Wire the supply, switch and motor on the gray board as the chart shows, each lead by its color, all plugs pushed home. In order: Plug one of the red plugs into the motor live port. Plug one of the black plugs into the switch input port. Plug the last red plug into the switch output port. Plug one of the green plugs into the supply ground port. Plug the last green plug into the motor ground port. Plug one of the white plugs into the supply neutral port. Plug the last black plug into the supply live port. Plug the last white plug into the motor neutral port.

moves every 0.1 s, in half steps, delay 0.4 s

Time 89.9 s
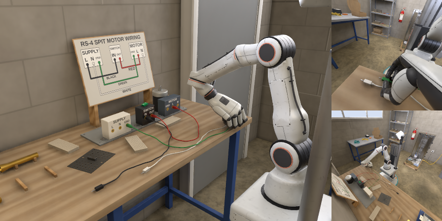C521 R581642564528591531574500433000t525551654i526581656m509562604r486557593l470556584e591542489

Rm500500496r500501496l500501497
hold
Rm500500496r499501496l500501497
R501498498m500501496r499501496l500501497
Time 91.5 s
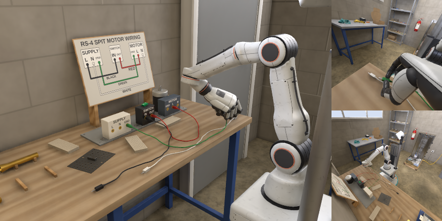C521 R573633568523591535591493458000t524552654i526580656m509564589r485561579l469560572e591540485

R469478510501464493500
R468480509501464493500
R468482506501462493500
R468484506502462494500
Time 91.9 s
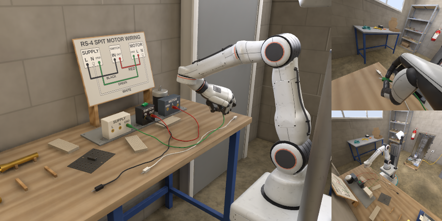C521 R566628571517590539598488485000t524552654i527580657m509564589r485561579l469560572e593539481

R465484506502464494500
R458486506502464494500
R438490504502464494500
R422496501504464495500
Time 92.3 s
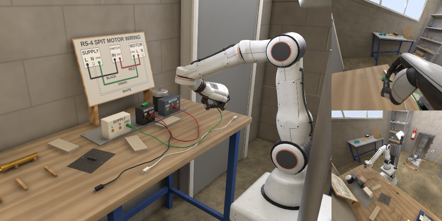C521 R558624573511589543598482512000t524552654i527580657m509564588r485561579l469560572e595538477

R413504498505464494500
R412512494504462495500
R420516497504462495500
R431518500505464497500
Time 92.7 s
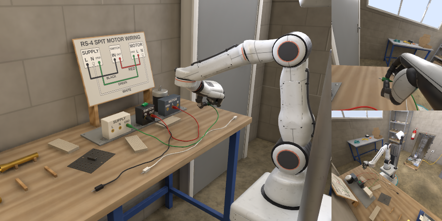C521 R547621575504589546590477538000t524552654i527580657m509564588r485561579l469560572e597538474

R428530512503474500500
R426538520502486501500
R438538525
R459532525
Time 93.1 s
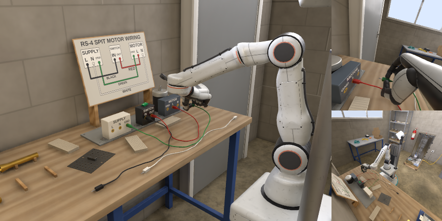C521 R529623575495587549575471559000t524552654i527580657m509564588r485561579l469560572e594539474

R483518517
R496504507
hold
Rt502507497i501493496
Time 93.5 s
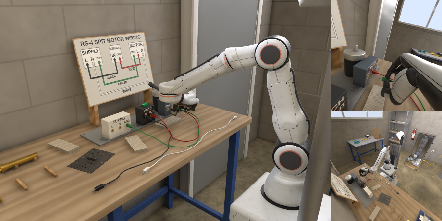C521 R513630578491587549567469568000t524552654i527580657m509564588r485561579l469560572e583541479

Rt501504499i500495498
hold
hold
hold
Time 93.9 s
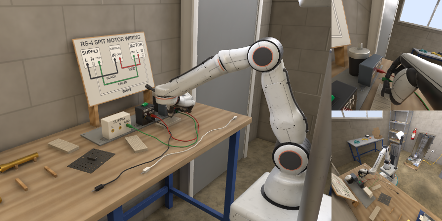C521 R510633581490586549567469568000t524552654i527580657m509564588r485561579l469560572e580543481

hold
hold
hold
R497498503500502500500
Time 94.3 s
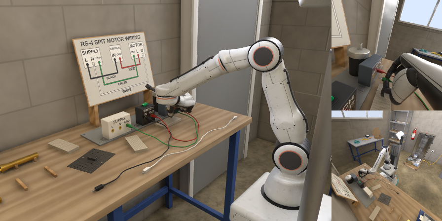C521 R510633581490586549567469568000t525552655i526580657m509564588r485561579l469560572e580543481

R492498509
R488498514500502500500
R488498514
R488498511
R491498511
R493498508
R495498506
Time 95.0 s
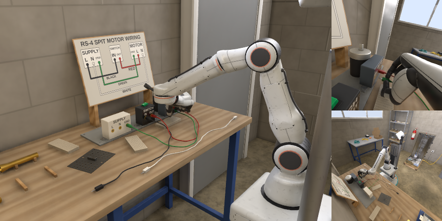C521 R509632582490586549568469567000t525552655i526580657m509564588r485561579l469560572e578544482

hold
Rt501505498
Rt501506497i501493496
Rt502507497
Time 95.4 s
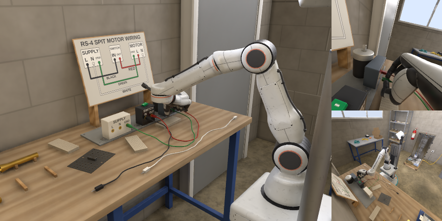C521 R506632585491586549568469567000t524552655i526580657m509564588r485561579l469560572e576545484

Rt502510496i502490495m500500501
R496498505t502512495i502488494
R492498506t502513494
R489498506
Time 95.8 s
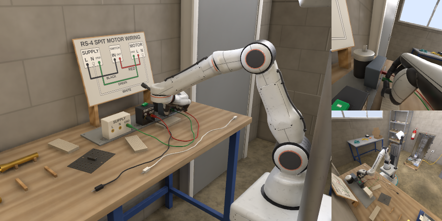C521 R506632585490586550568469567000t524552654i526580657m509564588r485561579l469560572e576545484

R490500505i503487493
R492500506
R493500508
R492500509
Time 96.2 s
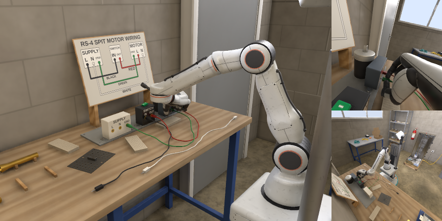C521 R505632585490586550568469567000t524552654i526580657m509564589r485561579l469560572e575545484

R491502508
R489500506
R486500507
R488498508
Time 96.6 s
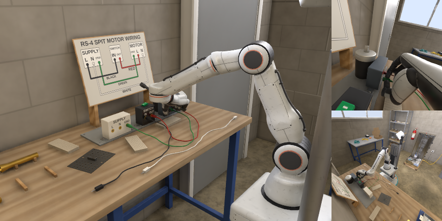C521 R504632586491586550568469567000t523553654i527580657m509564589r485561579l469560572e574546485

R492498506
Rt505511495
Rt504509497i501490495
R496498505t501503499i500496498
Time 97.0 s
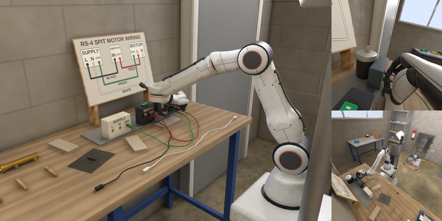C521 R503633587490586550568469567000t523553653i527580657m509564589r485561579l469560572e573546486

R500498503t500499500i500501500
R503498500498500499500t500498500
R507498498i500502500
R519498487t500498500i500502500
R528498477t501495500i500505499m500499502r500499502l500499502
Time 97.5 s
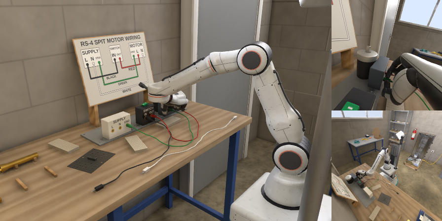C521 R503632587490586550568469567000t522553654i526581657m509564589r485561579l469560572e573546486

R522498482t502495501i499504500m500499508
Rm500499508r500498509l500498505
R503500500t501500500m500500509r500498506l502497508
Ri499500500m500500508r500499504l501499505
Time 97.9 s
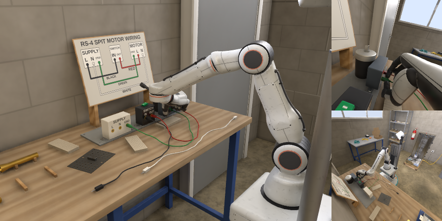C521 R505633585491587549568469567003t522550654i527584657m509564589r485561579l469560572e574546485

Rt500501500r500498505l500501504
Rl500500502
R503494497t501498501i500502500m500500502l501500502
R512476486r500501503l501499502
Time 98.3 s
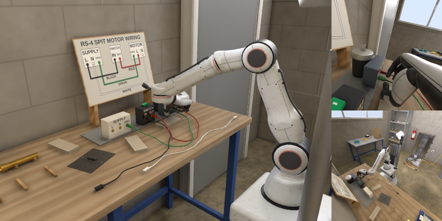C521 R507633584491587549568469567008t524546654i526587657m509562600r486558587l469556579e577544483

R521456470t500498500
R531452450500498500500
R533460436499494502500l501499501
R520476441497482503500
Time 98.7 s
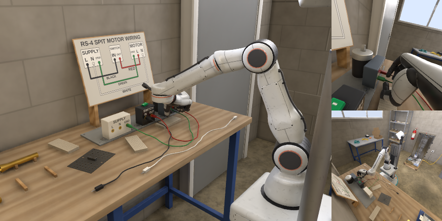C521 R507632583491587549568469567008t524546655i525588657m509562605r486556592l469557582e577544483

R500488452495470503500
R485496450495464503500
R478496440495464503500
R473496437493462502500
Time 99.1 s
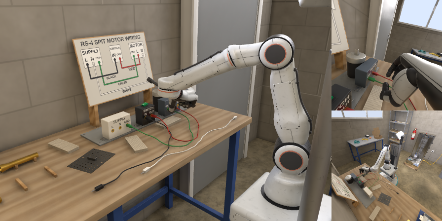C521 R513623572488586549565470569010t524544655i525589657m509562605r486557594l470556584e587540476

R472496435492462503500
R472496435492462503500
R472496438492462503500
R470496437492460503500
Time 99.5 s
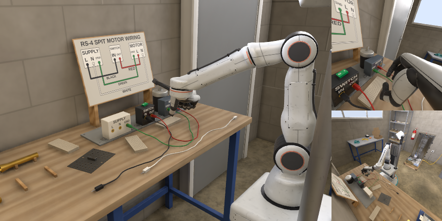C521 R508622560475588541546473585010t524544655i525589657m509562605r486557594l470556584e601537469

R470496437493462502500
R472496438492462501500
R472496438492460501500
R476498439492462501500
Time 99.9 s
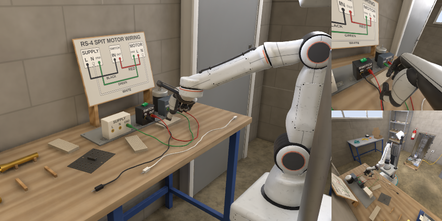C521 R501622546463589528520478595010t524544655i525589657m509562605r486557594l470556584e612537465

R478500438492462501500
R479504433492462501500
R480504429492462501500
R482508420491462498500
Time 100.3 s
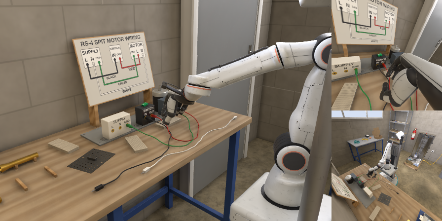C521 R494621531458590512493483598010t524544655i525589657m509562605r486557594l470556584e621538462

R484512412491460498500
R489514410491460498500
R491516410491462498500
R493518411493462496500
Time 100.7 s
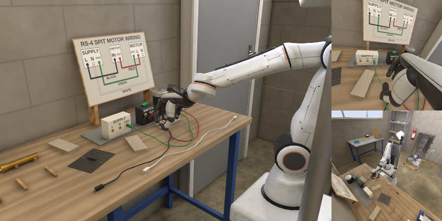C521 R490623515457590496466488593010t524544655i525589657m509562605r486557594l470556584e626539461

R493518411493460496500
R491518410491460495500
R492518413491464495500
R493516427493470496500
